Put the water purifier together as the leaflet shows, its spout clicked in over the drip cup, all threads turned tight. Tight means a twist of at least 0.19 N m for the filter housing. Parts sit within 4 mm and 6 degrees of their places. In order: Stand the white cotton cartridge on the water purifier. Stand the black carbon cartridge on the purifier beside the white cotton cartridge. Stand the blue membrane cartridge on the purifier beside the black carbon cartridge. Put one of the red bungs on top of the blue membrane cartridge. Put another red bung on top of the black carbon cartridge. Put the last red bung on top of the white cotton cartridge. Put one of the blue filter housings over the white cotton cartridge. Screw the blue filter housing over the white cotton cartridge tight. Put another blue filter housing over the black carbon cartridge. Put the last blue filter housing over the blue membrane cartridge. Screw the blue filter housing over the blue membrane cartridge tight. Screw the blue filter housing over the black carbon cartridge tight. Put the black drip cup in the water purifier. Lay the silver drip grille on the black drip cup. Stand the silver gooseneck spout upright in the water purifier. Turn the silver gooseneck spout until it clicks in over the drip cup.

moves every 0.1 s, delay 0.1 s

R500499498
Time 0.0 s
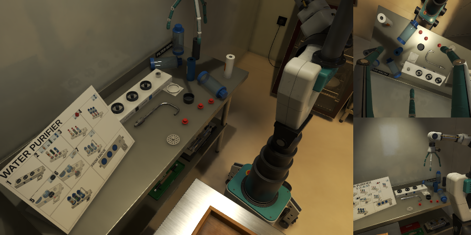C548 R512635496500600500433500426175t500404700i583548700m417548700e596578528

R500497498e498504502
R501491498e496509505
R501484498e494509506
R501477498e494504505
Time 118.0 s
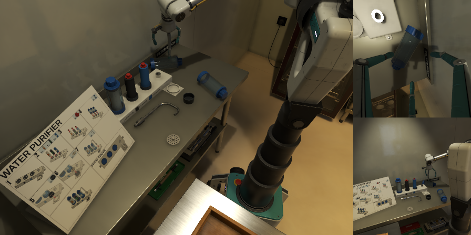C548 R484691547495595530483470594117t500435699i557533700m444533699e575594542

R500514498
hold
R501500498
hold
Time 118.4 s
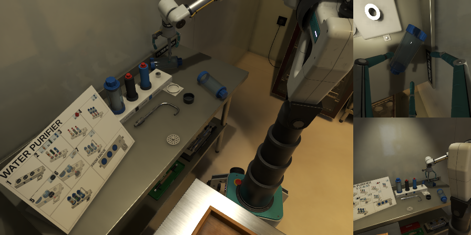C548 R484696548494595530482469593117t500435699i557533700m444533699e574597541

hold
hold
hold
R502506498
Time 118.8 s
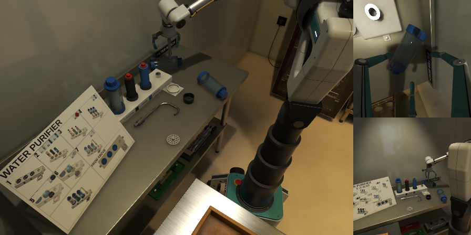C548 R484696548494595530482469593117t500435699i557533700m444533699e575597541

R503515497
R503525497
R502529498
R502529499
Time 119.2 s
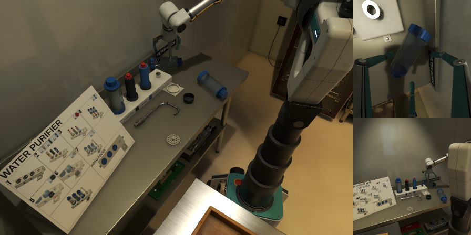C548 R485702547494595530482469593117t500435699i557533700m444533699e574599540

R501525499
R501515499
R501506499
hold
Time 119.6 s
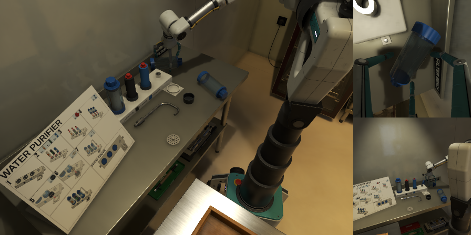C548 R485711547494595530482469593117t500435699i557533700m444533699e572603539

hold
Rt500514500i490494500m510494500
Rt500520500i488493500m512493500
Rt500519500
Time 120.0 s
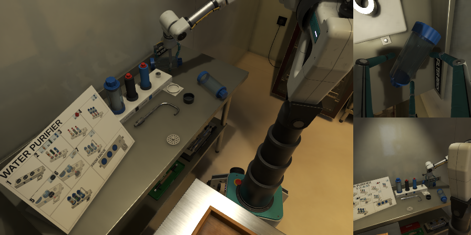C548 R485711547494595530482469593103t500444700i551529700m449529699e572603539

Rt500516500
Rt500517499i496497500m503497501
Rt500517498i495494499m505494500
Ri493490499m506490500
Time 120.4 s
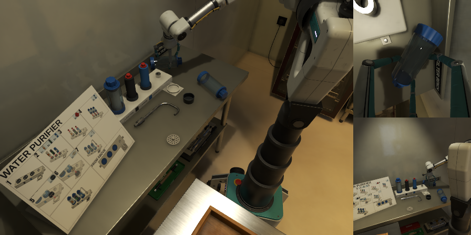C548 R485711547494595530482469593090t500456700i546530700m454530700e572603539

Ri493486498m508486499
Ri492482498m509482499
Ri492480498m509480498
hold
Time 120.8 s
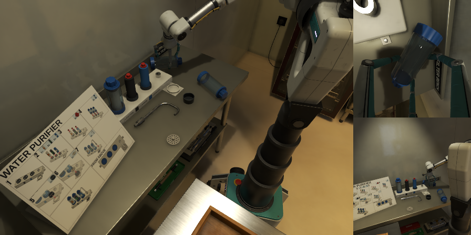C548 R485711547494595530482469593088t500454700i546526699m455526700e572603539

hold
R501488498
R501476498501499500500e504489504
R501459496503493500500e509482507
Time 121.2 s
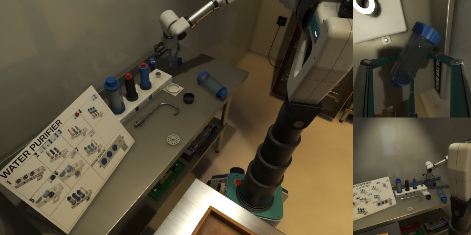C548 R485709547494595530482469593088t500451700i546524699m455524699e572603539

R503448493506487499500e514477509
R504440486509479498500
R506438479512475497500
R507442472513472496500
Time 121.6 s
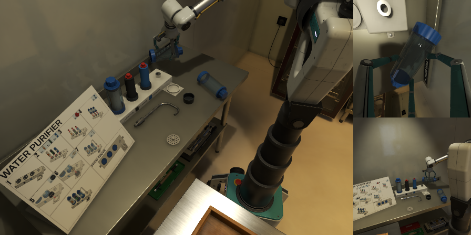C548 R485691545489593536466462586088t500451700i546524699m455524699e577596542

R509449466514471496500
R509458462514471495500
R510465459514471495500
R510471457514472494500e500492501
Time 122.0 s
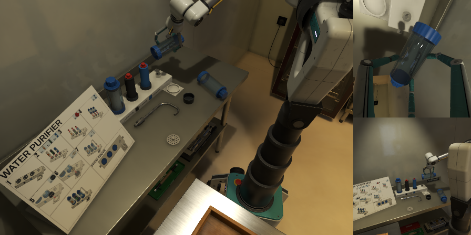C548 R488674534478586546437452561088t500451700i546524699m455524699e581591544

R511475456514472494500
R509477455514472494500
R507479454514472494500
R503480453515472495500
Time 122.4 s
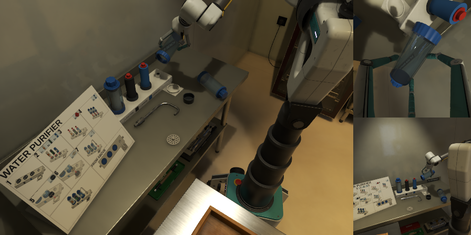C548 R490665519467580551418449527088t500451700i546524699m455524699e580589544

R499479453516472496500
R494479454517473497500e475496491
R488478455519474498500e469494488
R481478456520475499500
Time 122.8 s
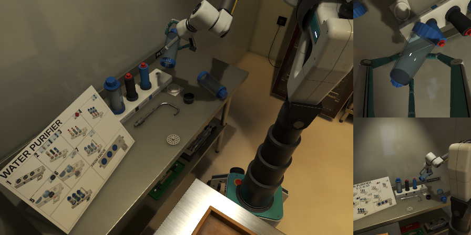C548 R488657503453571552413452488088t500451700i546523699m455524699e572589541

R475478458522476501500
R469478461524479502500
R464479464526481503500e455493472
R459480467527484505500e453493466
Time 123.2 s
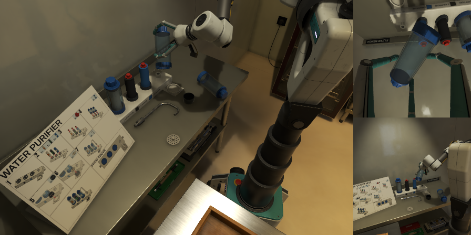C548 R478649489437556554423459451088t500451700i546523699m455524699e557588533

R457482469529486506500e454492463
R455484471529489507500e455494459
R455487472530491508500e457497456
R453490472529492508500e463508457
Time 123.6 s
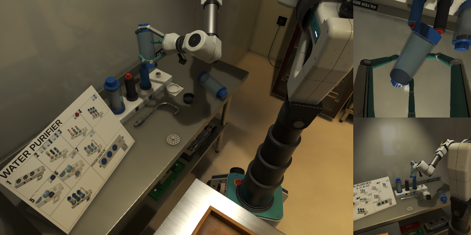C548 R462642479425531558435476428088t500451700i546523699m455524699e540585519

R455495473529494508500e471522462
R463506478524496506500e481534470
R474514484519497505500e489535478
R487519491511498503500e498534489
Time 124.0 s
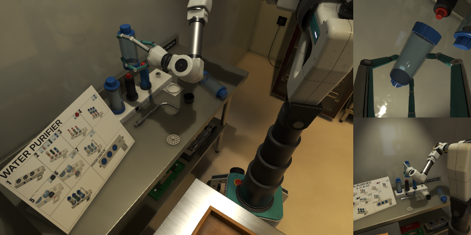C548 R446640470419504559441496419088t500451700i546523699m455524699e528591505

R496519496e504530497
R500513499e507521504
hold
R501500499
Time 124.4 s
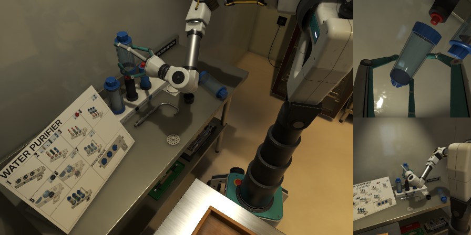C548 R443646469418499558442500418088t500451700i546523699m455524699e528602502

hold
hold
hold
hold
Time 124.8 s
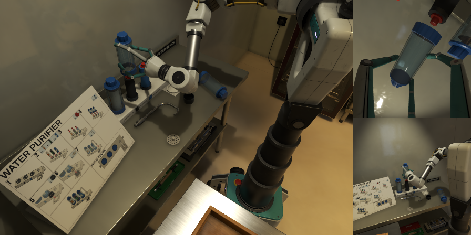C548 R443646469418499558442500418088t500451700i546523699m455524699e528603502

R499507499501500501500e503511500
R497517499e507524500
R498532499501500501500e513542498
R499542499e519554497
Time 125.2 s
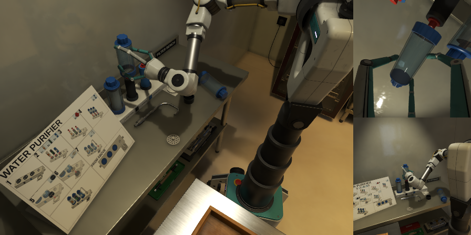C548 R443650469418498558442500418088t500451700i546523699m455524699e529606502

R501551499e523559494
R501554499e519550490
R502551499e513537487
R501545499e508526486
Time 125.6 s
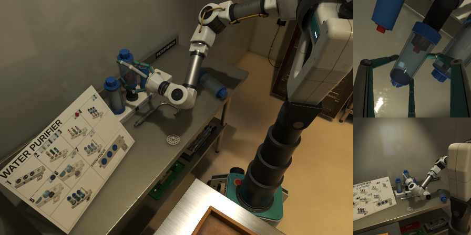C548 R442667469419497558442500419088t500451700i546523699m455524699e535625499

R501535499e507520489
R501523499e507516493
R501512499
hold
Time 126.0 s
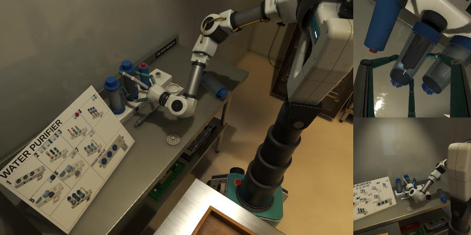C548 R442680469418497558442500418088t500451700i546523699m455524699e538634495

hold
hold
hold
R501502499
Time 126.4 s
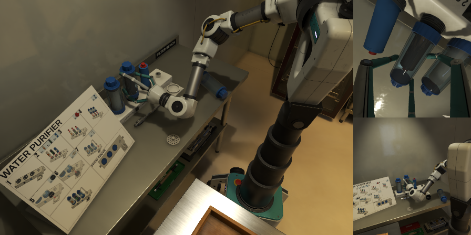C548 R443680469418497558442500418088t500451700i546523699m455524699e539635494

R501505498
R501508498
R501508498
hold
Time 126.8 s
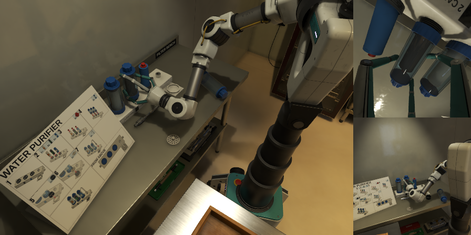C548 R443683469418497558442500418087t500451700i545523699m455524699e539636493

R500502499
hold
hold
hold
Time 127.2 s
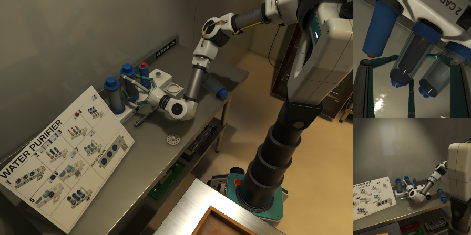C548 R443683469418497558442500418087t500451700i544523699m455523699e539637493

Rt500510499i500502500m500502500
Rt500501500i501500500m501500500
Rt500499500i501500500m499500500
Rt500498500i502499500m499499500
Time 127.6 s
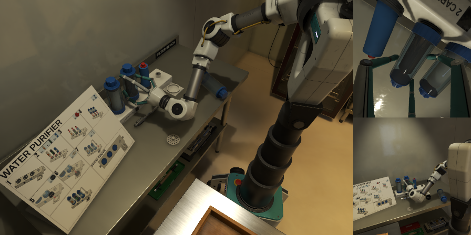C548 R443683469418497558442500418089t500450700i544525698m454525699e539637493

Rt500498500i503500500m498500500
Rt500498500i504501500m498501500
Rt500492500i507504500m495504500
R501499499t500493500i505504501
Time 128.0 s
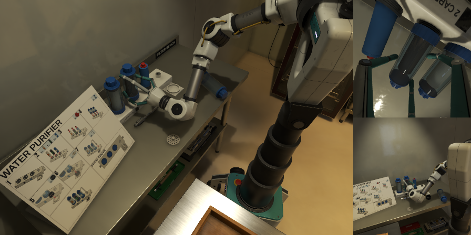C548 R442684469418498558442500418095t500447700i548525699m452525699e539637493

Rm498503500
hold
Ri499501500m500501500e510510502
Re519520503
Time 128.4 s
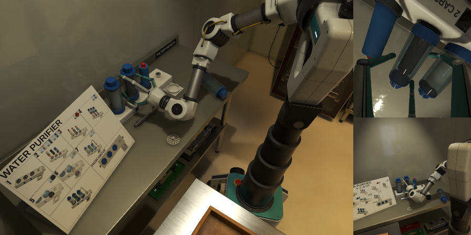C548 R442684469418497558442500418106t500440700i552529699m449529699e539637493

Re526527502
Re527528500
Re527528498
Re527528496
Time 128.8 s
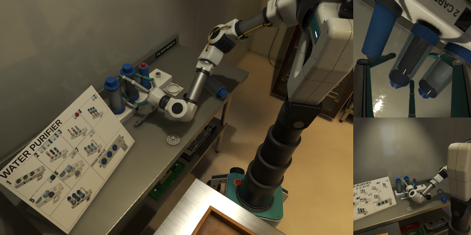C548 R442684469419498558442500419105t500440700i551530699m449529699e547645493

Re527527493
Re527526491
Re527525488
Re525523487
